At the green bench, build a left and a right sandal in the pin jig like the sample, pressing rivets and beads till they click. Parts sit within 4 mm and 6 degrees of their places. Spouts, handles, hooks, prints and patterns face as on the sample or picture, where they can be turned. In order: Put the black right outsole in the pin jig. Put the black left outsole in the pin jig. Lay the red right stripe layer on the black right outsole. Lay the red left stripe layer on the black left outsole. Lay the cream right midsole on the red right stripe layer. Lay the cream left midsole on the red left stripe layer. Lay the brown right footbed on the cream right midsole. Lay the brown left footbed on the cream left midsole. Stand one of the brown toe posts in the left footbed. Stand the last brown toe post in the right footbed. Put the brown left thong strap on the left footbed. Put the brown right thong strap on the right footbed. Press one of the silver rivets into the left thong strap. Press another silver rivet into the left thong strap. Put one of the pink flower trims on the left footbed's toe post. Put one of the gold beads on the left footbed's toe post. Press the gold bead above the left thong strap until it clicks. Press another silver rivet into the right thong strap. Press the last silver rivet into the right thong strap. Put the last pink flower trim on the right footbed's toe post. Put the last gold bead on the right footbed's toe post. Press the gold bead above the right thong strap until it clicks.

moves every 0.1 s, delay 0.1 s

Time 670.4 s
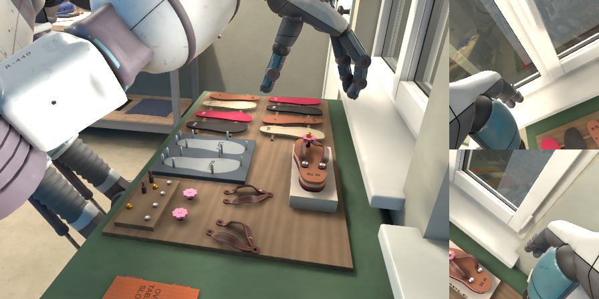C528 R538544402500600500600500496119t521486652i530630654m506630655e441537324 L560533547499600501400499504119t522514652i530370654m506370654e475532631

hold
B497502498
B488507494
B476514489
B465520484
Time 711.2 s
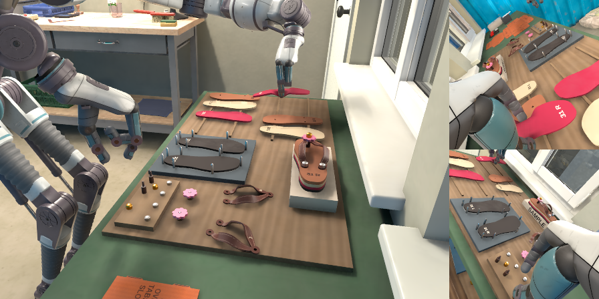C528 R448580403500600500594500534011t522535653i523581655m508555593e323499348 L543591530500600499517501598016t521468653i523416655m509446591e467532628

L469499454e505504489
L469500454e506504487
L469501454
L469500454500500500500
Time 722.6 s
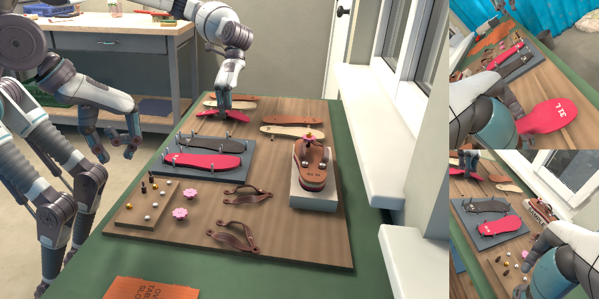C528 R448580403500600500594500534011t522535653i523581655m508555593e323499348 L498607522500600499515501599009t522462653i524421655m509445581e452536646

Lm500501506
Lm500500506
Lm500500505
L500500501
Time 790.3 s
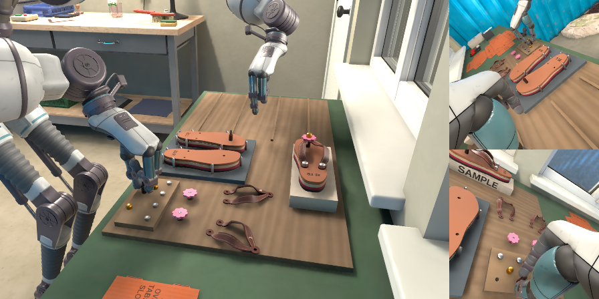C528 R458602410500600500585500448000t521543653i524571656m509554593e348528349 L524589499500600500534500594047t521488654i521396655m509446593e478507614

Rt500506498i501493497m500500498
Rt501510497i502489496m500499496
Rt501511497i502489496
Rt502512496i502489496m500500496
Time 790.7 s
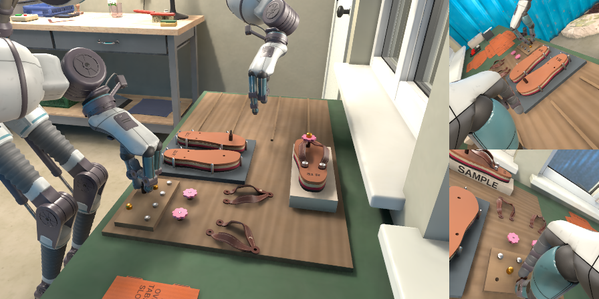C528 R458602409500600500585500448000t521544653i525569655m509554590e348528349 L524589499500600500534500594047t521488654i521396655m509446593e478507614

Rm500500496
Rt502511497m500500496
Rm500500496
R500499500
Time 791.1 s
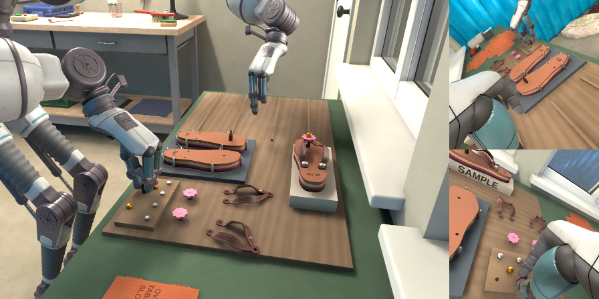C528 R458602409500600500585500448000t521544653i525569655m509554585e348528349 L524589499500600500534500594047t521488654i521396655m509446593e478507614

R500494500m500500496
R500488500
R502481502500499500500m500501497
R506476505500498500500
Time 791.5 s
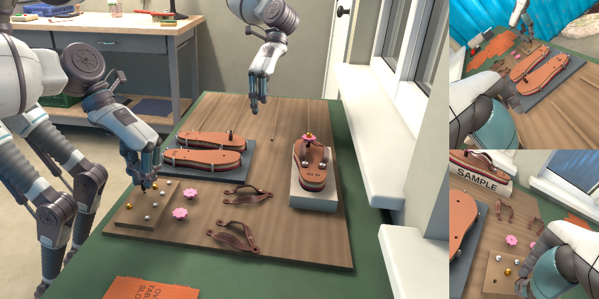C528 R458597410500600500586499448000t521544653i525569655m509554581e347527349 L524589499500600500534500594047t521488654i521396655m509446593e478507614

R517477512500495500500
R529482520500491500500m500501498e529512504
R538490527500489499500e538519507
R542496529500488499500
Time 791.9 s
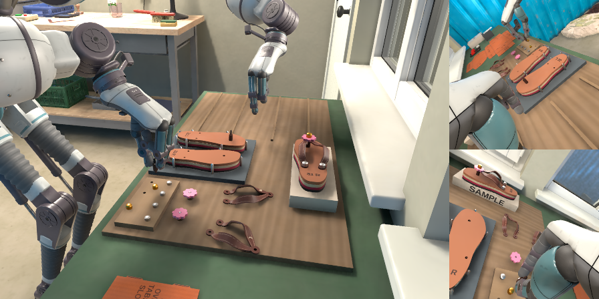C528 R468590417501600500591499458000t521544653i525569655m509556579e358531351 L524589499500600500534500594047t521488654i521396655m509446593e478507614

R543500531500487499500
R543500530499487498500
R542500530499487498500
R541500530500487498500
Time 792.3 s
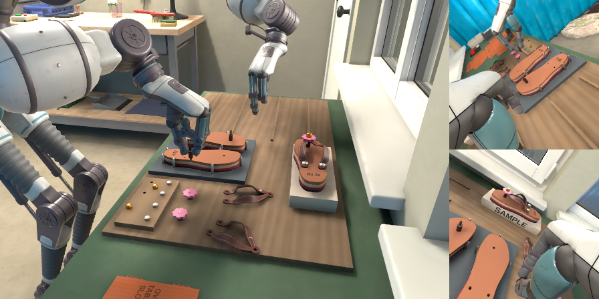C528 R484590429502600499596498473000t521544653i525569655m509556578e371538355 L524589499500600500534500594047t521488654i521396655m509446593e478507614

R538501527500488498500
R532503522500490498500
R522505515500494499500
R512507509500496499500
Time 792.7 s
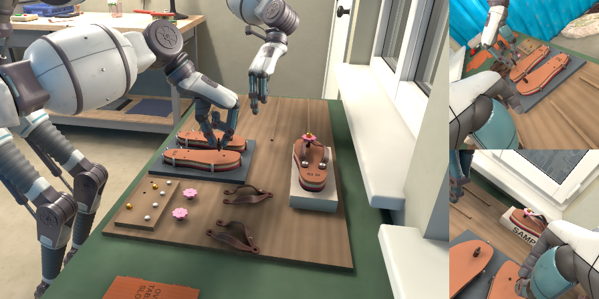C528 R498590440504600499599496489000t521544653i525569655m509556578e386544362 L524590499500600500534500594047t521488654i521396655m509446593e478507614

R504505504
R501502500
hold
hold
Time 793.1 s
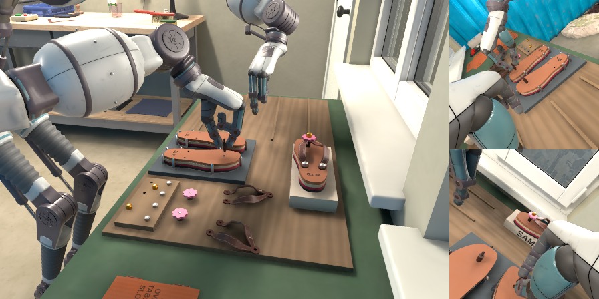C528 R500592441504600499600496491000t521544653i525569655m509556578e389546364 L524589499500600500534500594047t521488654i521396655m509446593e478507614

hold
R499502500
R499504500499500501500
R499505501
R500504501
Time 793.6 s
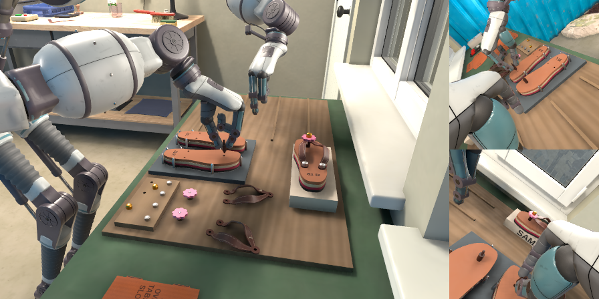C528 R500593441504600499600496491000t521544653i525569655m509556578e388546364 L524589499500600500534500594047t521488654i521396655m509446593e478507614

R500505500
R500505500
R500505500
R500504500
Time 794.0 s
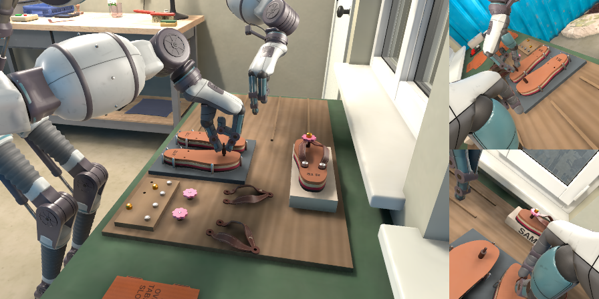C528 R500595441503600498600497491000t521544653i525569655m509556578e389547364 L524589499500600500534500594047t521488654i521396655m509446593e478507614

R500500500t503511497
hold
hold
hold
